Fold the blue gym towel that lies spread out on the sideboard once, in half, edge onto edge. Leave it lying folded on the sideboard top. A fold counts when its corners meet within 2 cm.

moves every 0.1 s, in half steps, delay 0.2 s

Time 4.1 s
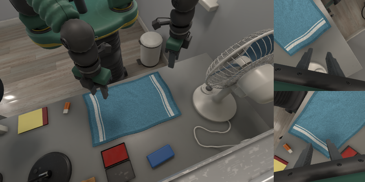C561 R459618309493600495592505461040e414511361 L536617347509600501544496590040e495504404

R463558407492558504500 L509566400494444492500
R467568413492558502500 L519574409494444492500
R469576421490558502500 L525580417494444492500
R476582437492552502500 L526580431496450494500
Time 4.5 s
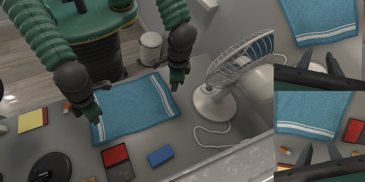C561 R451630288488599494567504426040e419522350 L537630325513599503504496600040e496517383

R483580455492544502500 L526576447496458494500
R491568476494530502500 L523564467496472496500
R496550492496516500500 L517546481496484496500
R498524500 L512522494
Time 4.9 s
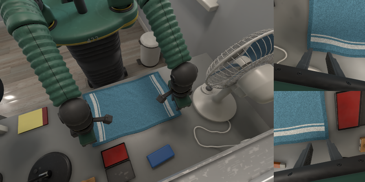C561 R447647276484598495537501407040e424539340 L542647311516599507471498596040e498539368

L504506500
R500498504 L500496502498500500500
hold
R500498502 L500496502
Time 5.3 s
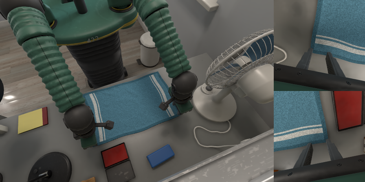C561 R447652275483598494533500406040e426544338 L544652309516598506467499594040e499546365

hold
R498496502
R498494504 L500494504
hold
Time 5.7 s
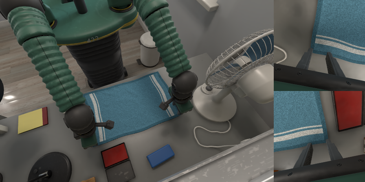C561 R447652275484598494533500406040e426544338 L544652309516598506467500594040e499546365

L500494504
hold
hold
R500510498 L500510500
R502524496 L504524498
